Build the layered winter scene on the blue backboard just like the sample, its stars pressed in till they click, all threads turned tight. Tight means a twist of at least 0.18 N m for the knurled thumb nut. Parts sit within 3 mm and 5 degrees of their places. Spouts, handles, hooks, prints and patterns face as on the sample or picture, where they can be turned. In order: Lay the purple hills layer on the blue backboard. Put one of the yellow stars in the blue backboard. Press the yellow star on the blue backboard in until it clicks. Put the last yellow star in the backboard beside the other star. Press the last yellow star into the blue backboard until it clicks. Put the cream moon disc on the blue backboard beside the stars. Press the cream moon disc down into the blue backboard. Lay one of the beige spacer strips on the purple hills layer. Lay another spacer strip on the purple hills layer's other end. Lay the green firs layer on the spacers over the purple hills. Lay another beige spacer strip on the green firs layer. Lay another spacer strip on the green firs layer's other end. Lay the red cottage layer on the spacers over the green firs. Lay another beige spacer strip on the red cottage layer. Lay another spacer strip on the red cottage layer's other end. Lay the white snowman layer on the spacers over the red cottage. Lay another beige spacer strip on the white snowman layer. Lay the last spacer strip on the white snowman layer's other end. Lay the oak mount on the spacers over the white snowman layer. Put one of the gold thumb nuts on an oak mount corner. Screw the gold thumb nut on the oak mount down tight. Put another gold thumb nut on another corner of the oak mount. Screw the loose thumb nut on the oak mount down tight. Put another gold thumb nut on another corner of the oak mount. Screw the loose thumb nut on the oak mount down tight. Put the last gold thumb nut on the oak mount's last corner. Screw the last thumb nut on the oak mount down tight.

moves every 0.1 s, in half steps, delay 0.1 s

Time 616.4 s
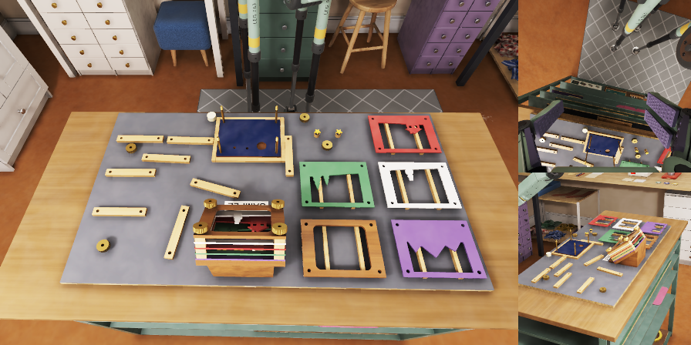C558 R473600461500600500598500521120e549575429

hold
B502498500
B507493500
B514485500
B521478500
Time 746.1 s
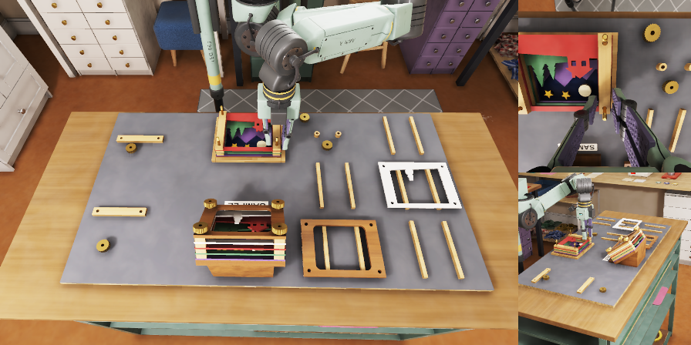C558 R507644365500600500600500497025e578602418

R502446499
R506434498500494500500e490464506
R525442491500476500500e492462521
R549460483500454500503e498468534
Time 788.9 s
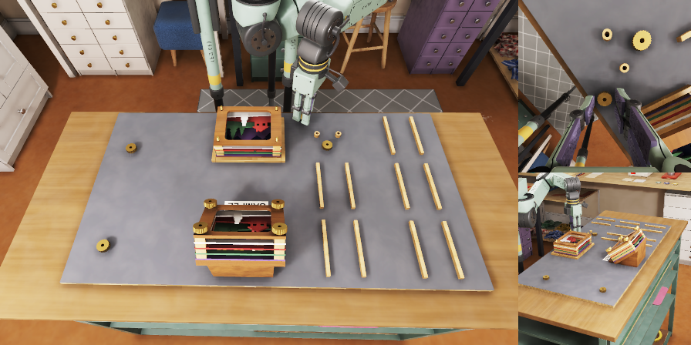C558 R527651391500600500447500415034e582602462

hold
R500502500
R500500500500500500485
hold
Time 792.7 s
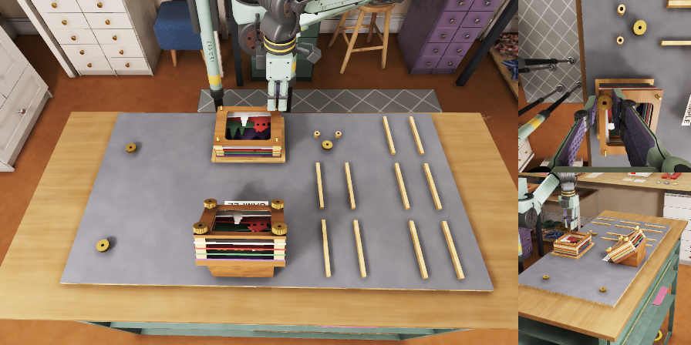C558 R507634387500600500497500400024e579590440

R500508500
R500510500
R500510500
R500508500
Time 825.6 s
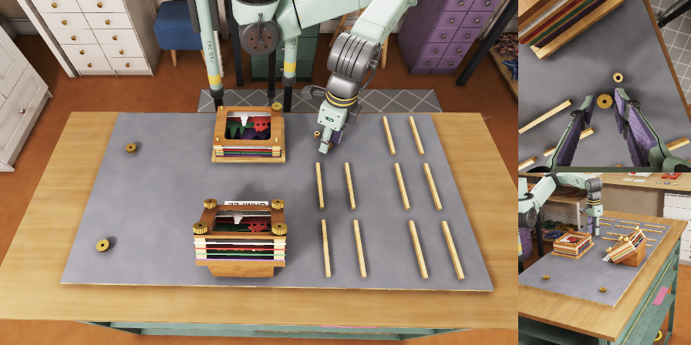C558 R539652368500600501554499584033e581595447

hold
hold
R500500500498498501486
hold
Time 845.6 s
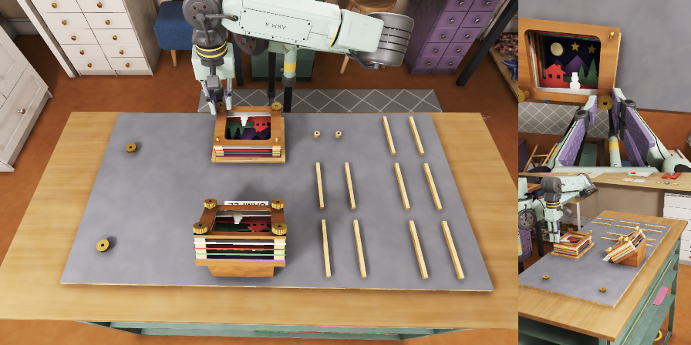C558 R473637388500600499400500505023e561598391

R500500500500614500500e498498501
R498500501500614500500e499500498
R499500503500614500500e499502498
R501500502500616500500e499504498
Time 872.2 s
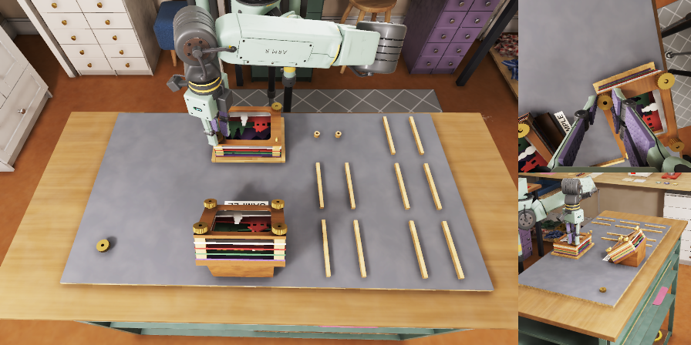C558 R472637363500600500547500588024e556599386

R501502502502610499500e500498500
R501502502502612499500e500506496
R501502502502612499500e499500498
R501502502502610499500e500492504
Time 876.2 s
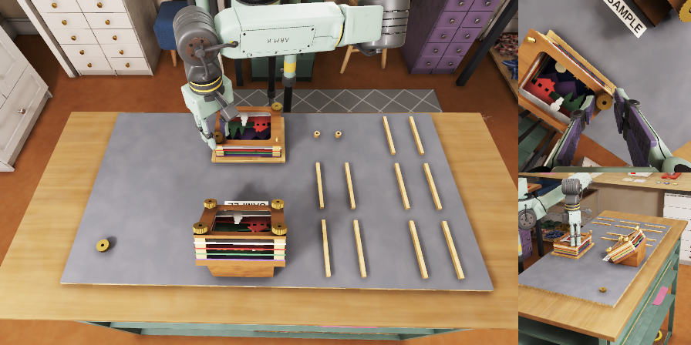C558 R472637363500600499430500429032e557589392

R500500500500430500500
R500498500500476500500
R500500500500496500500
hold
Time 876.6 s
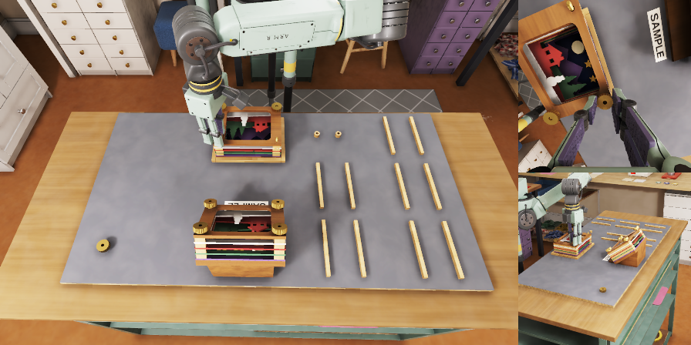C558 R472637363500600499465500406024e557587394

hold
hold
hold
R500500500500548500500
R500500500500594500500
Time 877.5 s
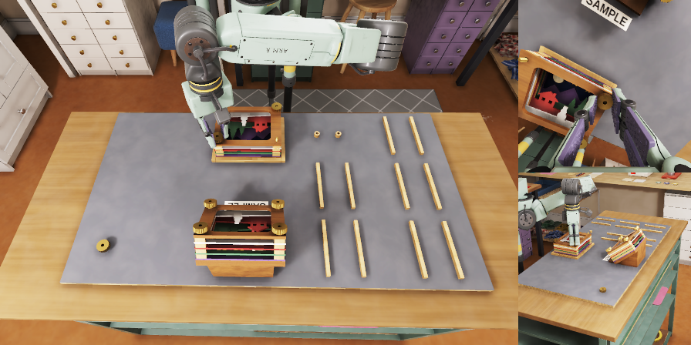C558 R472637363500600500406500465024e557598387

R500500500500616500500e500494504
R498500501500614500500e500500500
R498500501500614500500e501496502
R498500501500618500500e498502497
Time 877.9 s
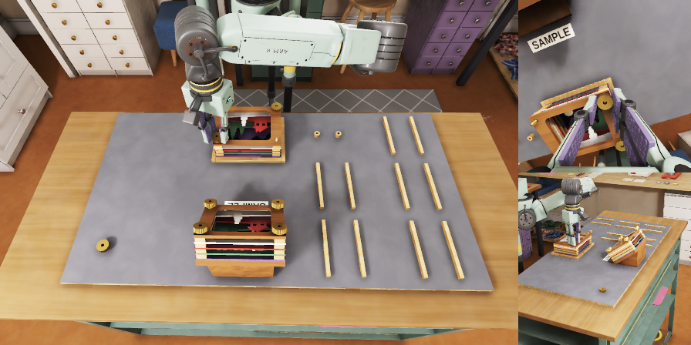C558 R472637363500600500411500546024e557598387

R498500501500616500500e497506495
R498500501500616500500e498498501
R498500501500614500500e499494503
R498500501500616500500e499500498
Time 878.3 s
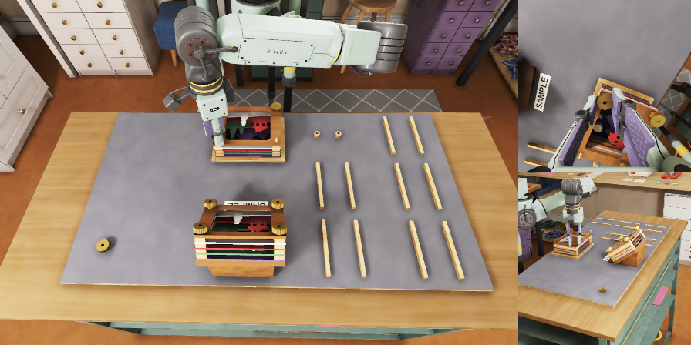C558 R472637363500600500476500597024e557599387

R498500501500616500500e498496501
R498500501500616500500e498504497
R498500501500616500500e498504497
R499500503500616500500e498496501
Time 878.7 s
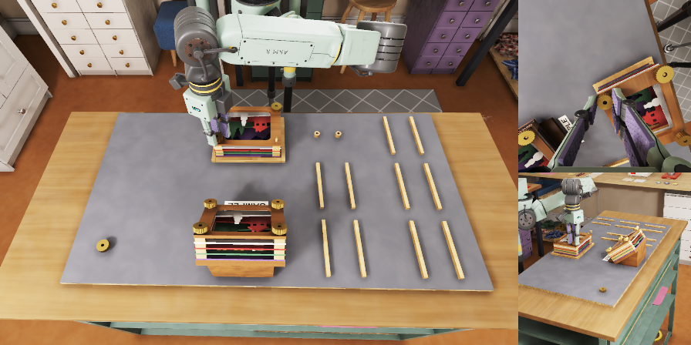C558 R472637363500600500556500583024e556599386

R499500503500616500500e499494503
R499500503500616500500e499502498
R501500502500616500500e500500500
R501500502500616500500e499502498
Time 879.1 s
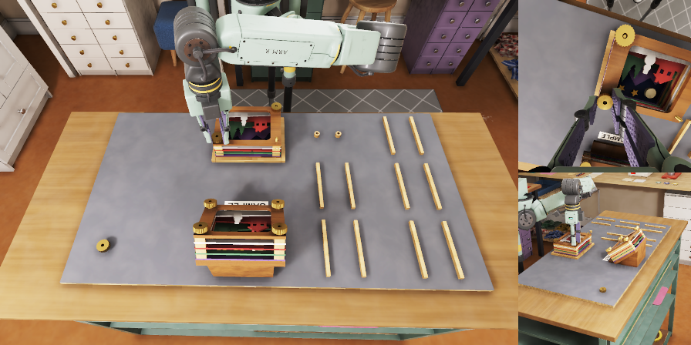C558 R472637363500600500599500513024e556599386

R501500502500616500500e499502498
R501500502500616500500e499502498
R501500502499616498500e498510494
R501500502499610498510
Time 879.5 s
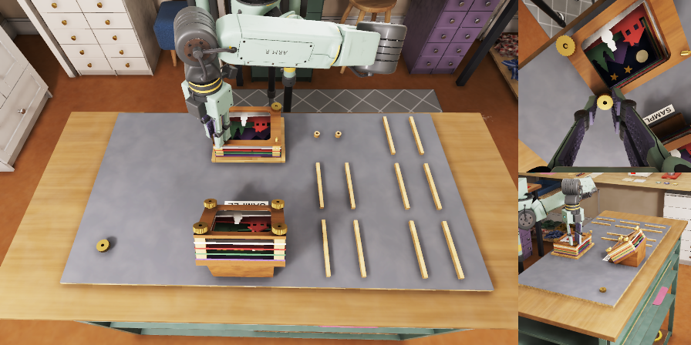C558 R472637363500600500575500434024e556599386

R500500500500566500508
R500500500500526500500
hold
R500500500
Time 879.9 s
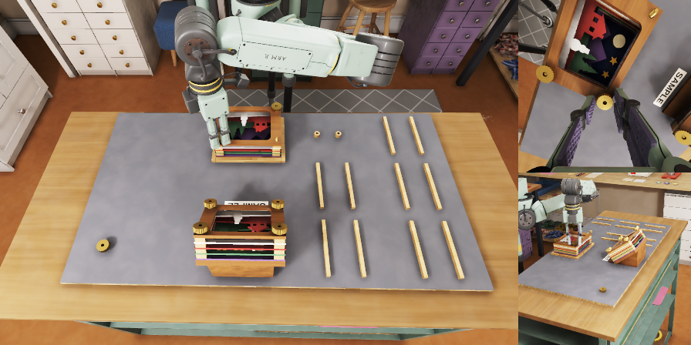C558 R472637363500600500543500410032e556604384

hold
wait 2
R500500500500454500500e504470517
R500500500500406500500
R500498500500386500500
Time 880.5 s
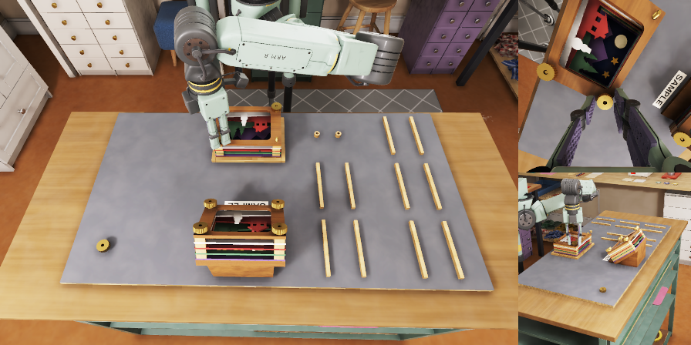C558 R472637363500600500553500415032e556602385

R500500500501384502500e502440537
R500500500501384502500e502460525
R500500500500384500500e500482512
R500500500500384500500e499496503
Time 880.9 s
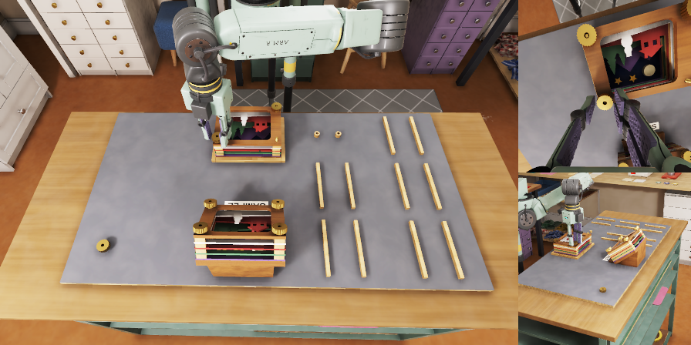C558 R472637363500600500599500483032e557590391

R500500500500382500500e500502500
R500498500500386500500e502502499
R499500498500386500500e501498502
R499500498500384500500e500500500
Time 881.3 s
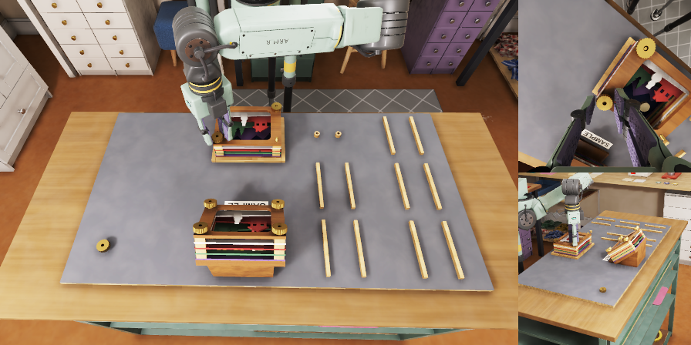C558 R472637363500600500578500563032e557590392

R500500500500384500500e502504499
R500500500500386500500e502498503
R500500500500386500500e501500502
R500500500500384500500e502510496
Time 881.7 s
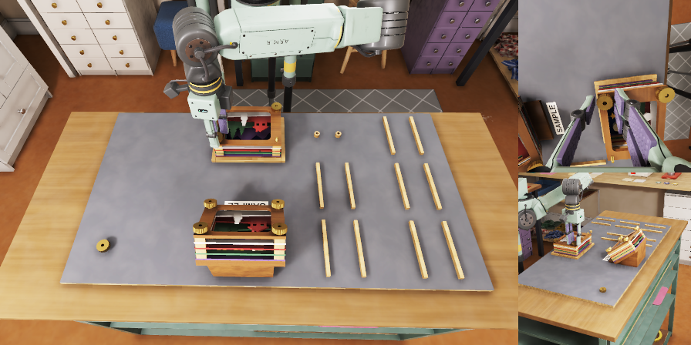C558 R472637363500600500505500600032e557590392

R502500499500384500500e503512493
R500500500500384500500e503500501
R501500502500384500500e499496503
R501500502500382500500e500502500
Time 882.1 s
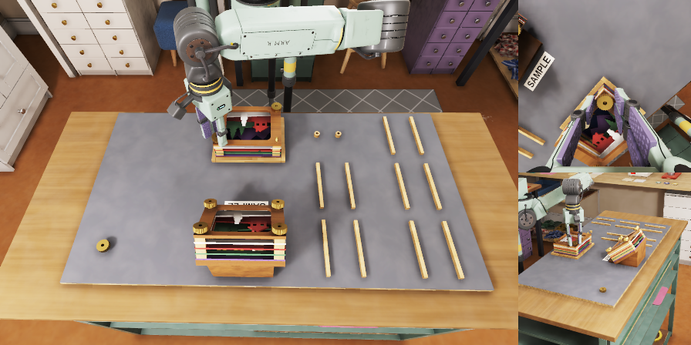C558 R472637363499600500429500571032e557591391

R500500500500386500500e500500500
R500500500500382500500e498496501
R500500500500382500500e499502498
R500500500500384500500e499502498
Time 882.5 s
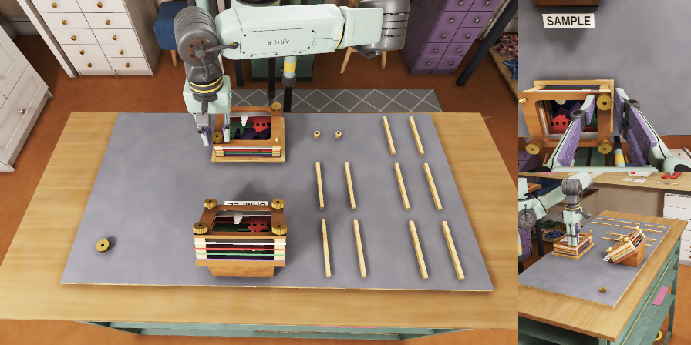C558 R472637363500600500400500493032e557590392

R500500500500388500500e498496501
R500500500500384500500e500498500
R500500500500390500483e498486508
R500500500500432500500
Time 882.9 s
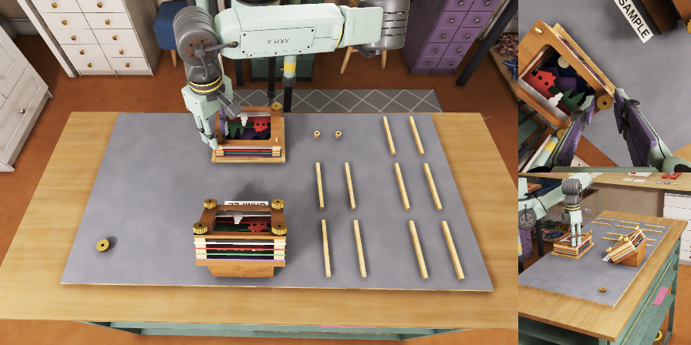C558 R472637363500600499440500420032e557590392

hold
R500500500
hold
hold
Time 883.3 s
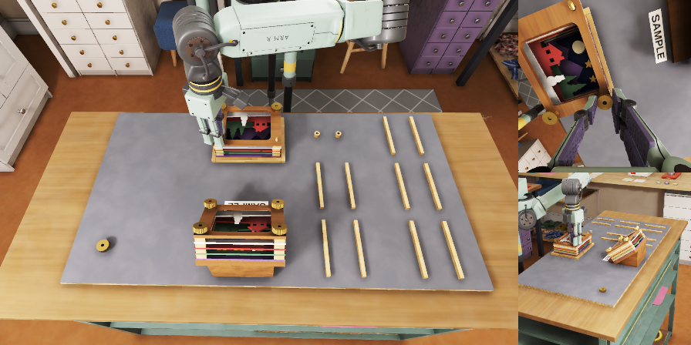C558 R472637363500600499466500406024e557588393

hold
hold
R500500500500546500500
R500500500500594500500
R500500500500614500500e500566460
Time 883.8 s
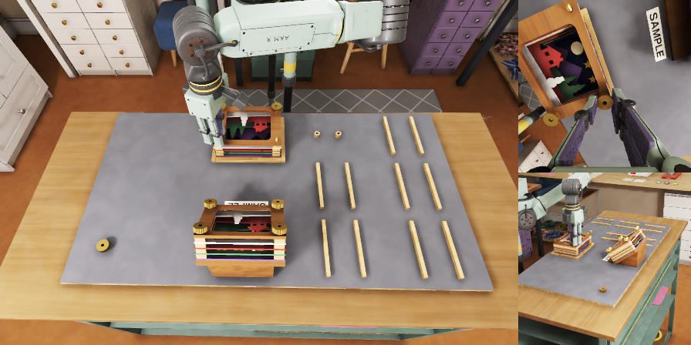C558 R472637363500600499455500411023e557589392

R500500500500614500500e499546472
R500500500500616500500e500522488
R500500500500616500500e499504498
R500500500500618500500e499494503
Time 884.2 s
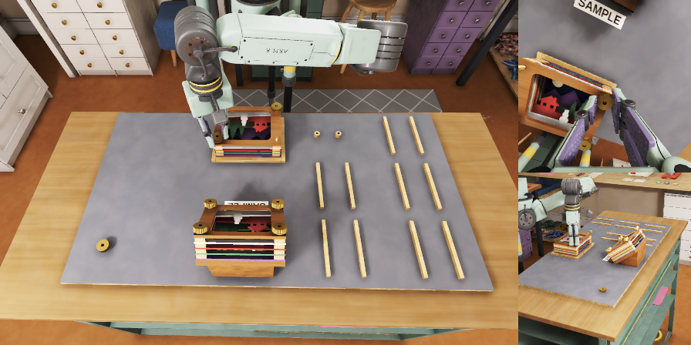C558 R472637363500600499404500473023e557598387

R500500500500618500500e499504498
R498500501500614500500e499504498
R498500501500616500500e498496501
R500500500500616500500e500498500
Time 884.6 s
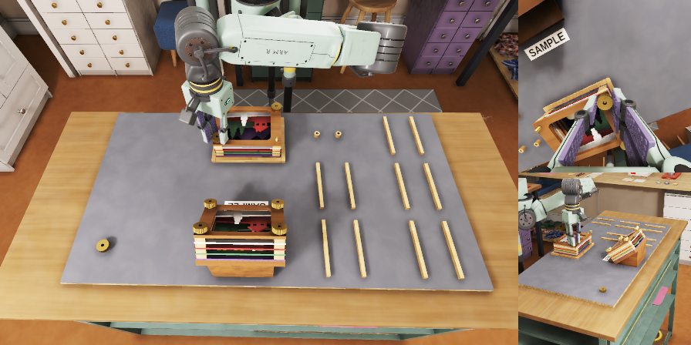C558 R472637363500600500416500554023e557599387

R500500500500616500500e499500498
R500500500500618500500e499494503
R500500500500616500500e498504497
R500500500500614500500e498504497
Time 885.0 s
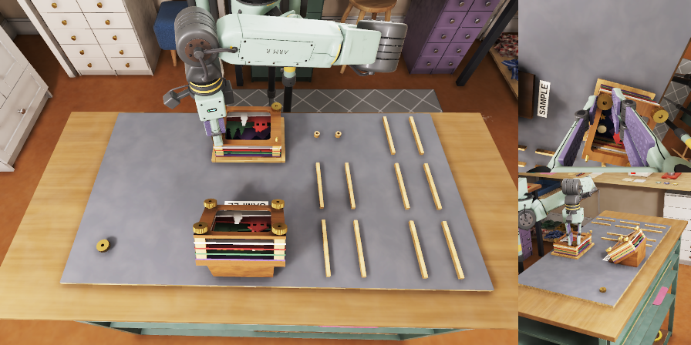C558 R472637363499600500487500599023e557598387

R500500500500616500500e498496501
R500500500500614500500e500500500
R500500500500614500500e499500498
R500500500500618500500e499492503
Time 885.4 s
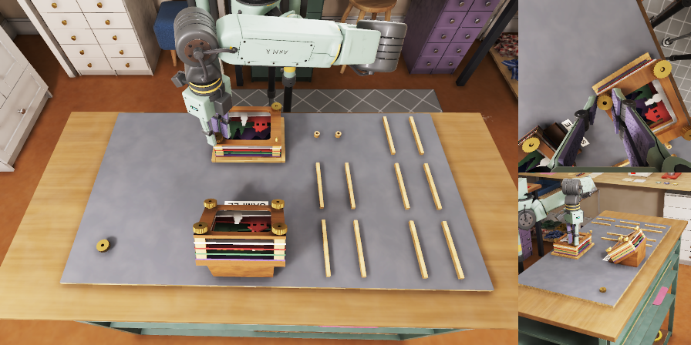C558 R472637363500600500564500577023e556599386

R500500500500616500500e498504497
R500500500500616500500e499504498
R500500500500616500500e501496502
R500500500498614501500e501498502
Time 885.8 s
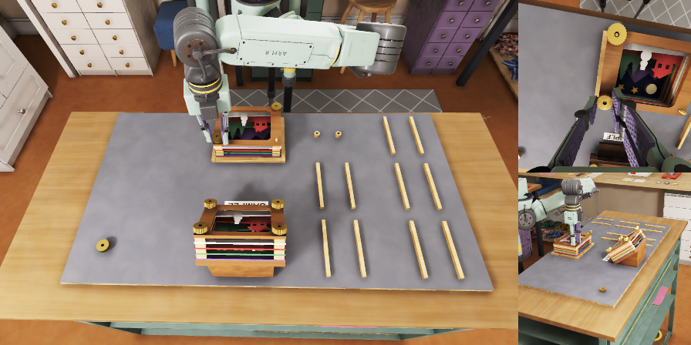C558 R472637363500600501600500502023e556599386

R500500500498616501500e501500502
R500500500500618500500e498520489
R500500500500608500510
R500500500500570500509
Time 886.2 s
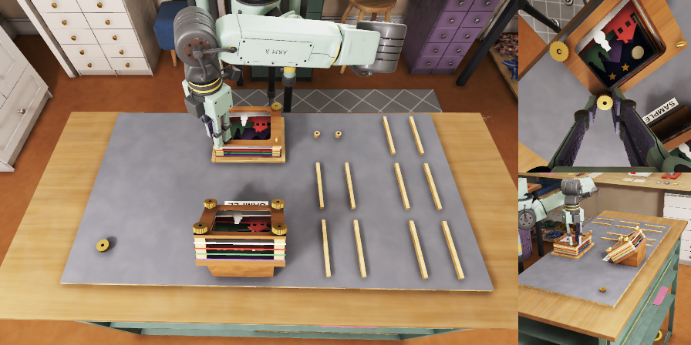C558 R472637363500600500568500427023e556600386

hold
hold
R500500500500500500500
hold
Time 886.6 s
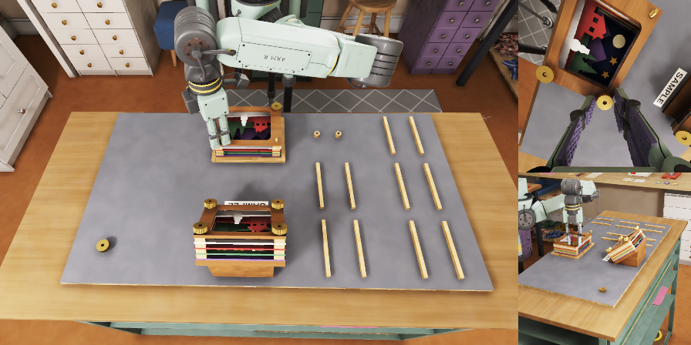C558 R472637363500600500542500409033e555604383

hold
R500500500500452500500
R500500500500406500500e507448529
R500500500500384500500
R500500500500384500500
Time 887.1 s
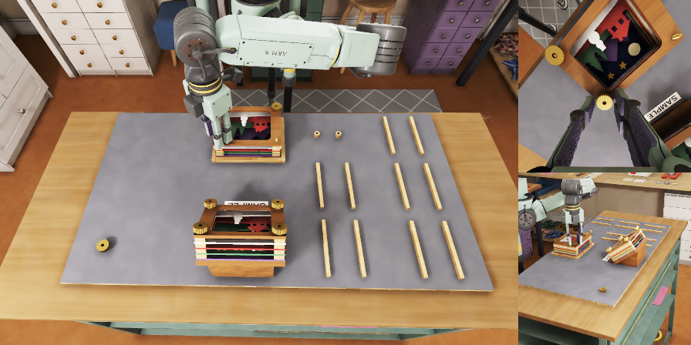C558 R472637363500600500576500435033e556599386

R500500500500384500500e501454528
R500500500500386500500e500470519
R500500500500386500500e500494504
R500500500500386500500e502504499
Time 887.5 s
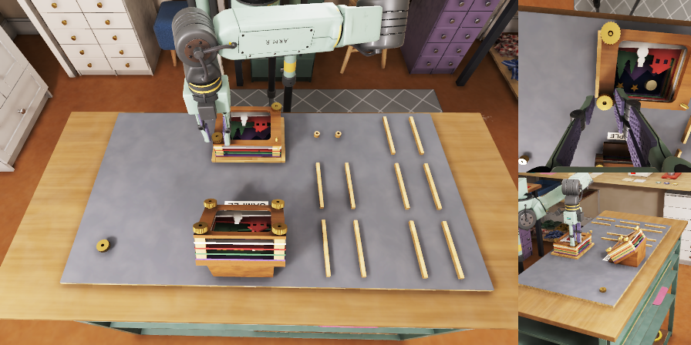C558 R472637363501600500599499515033e556589392

R499500498498384501500e503502501
R500498500498386501500e501500502
R500498500500384500500e502504499
R500500500501384502500e500502500
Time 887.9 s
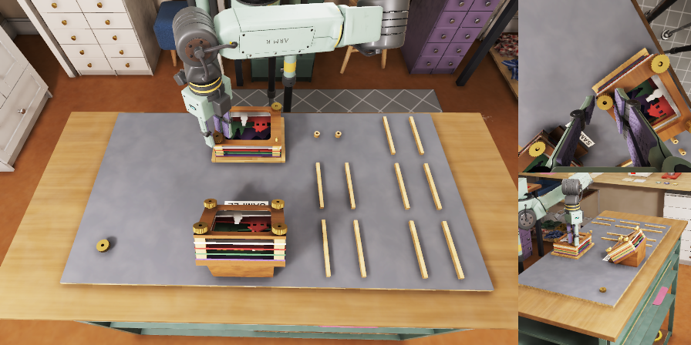C558 R472637363500600500554500584033e557590392

R500500500500384500500e501498502
R500500500500386500500e502502499
R500500500500384500500e501510494
R500500500500384500500e501506497
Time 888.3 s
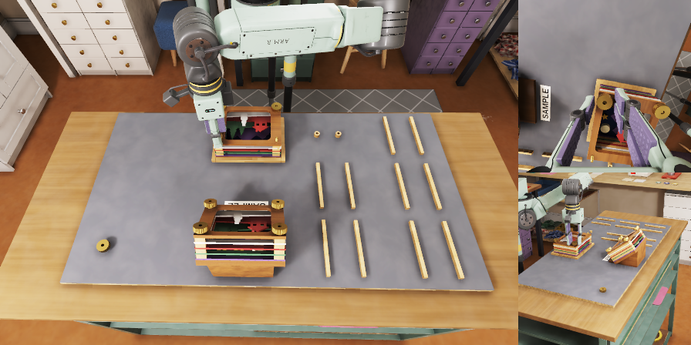C558 R472637363500600500474500596033e557590392

R500500500500384500500e501500502
R500500500500384500500e502502499
R500500500500382500500e502502499
R500500500500384500500e499496503
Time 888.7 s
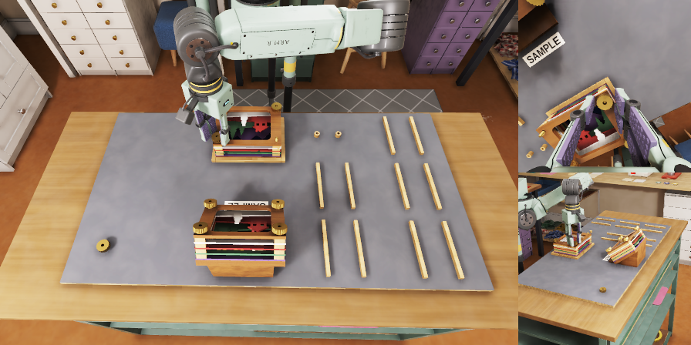C558 R472637363500600500410500544033e557591391

R500500500500386500500e500500500
R500500500500384500500e501504497
R500500500500384500500e501498502
R501500502500384500500e499498503
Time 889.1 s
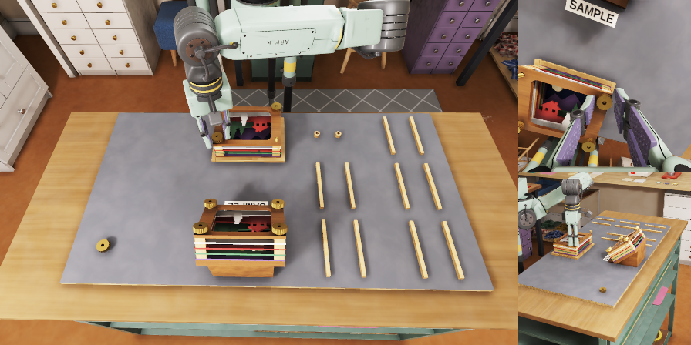C558 R472637363500600500408500462033e557591391

R501500502500386500500e499502498
R500500500500392500482e499494503
R499500498500430500500
R500500500500474500500
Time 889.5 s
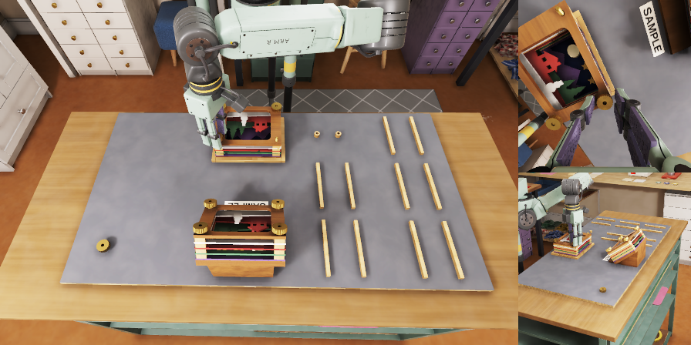C558 R472637363500600499462500408033e557590392

hold
hold
hold
hold
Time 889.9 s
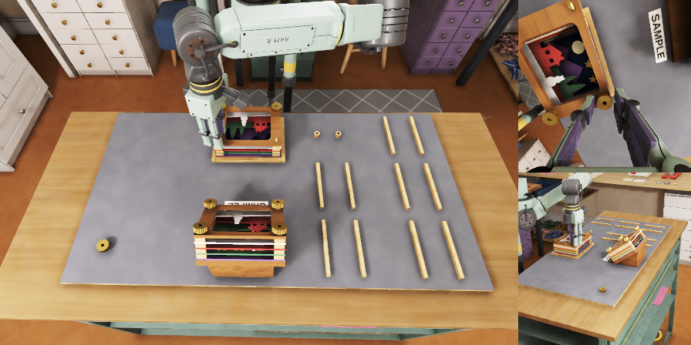C558 R472637363500600499466500406029e557589392

hold
hold
hold
hold
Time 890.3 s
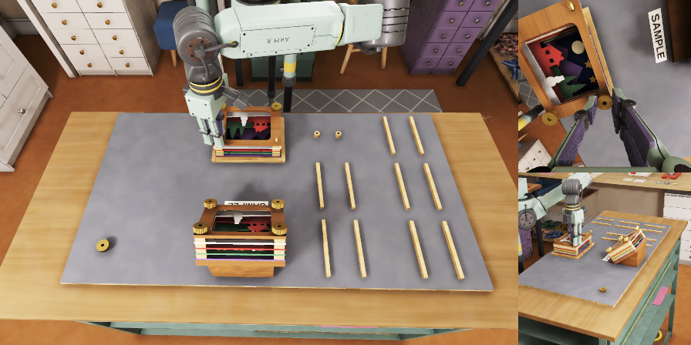C558 R472637363500600499466500406024e557589392

hold
R500500500500546500500
R500500500500594500500
R500500500500612500500e497562462
R500500500500614500500e498536478
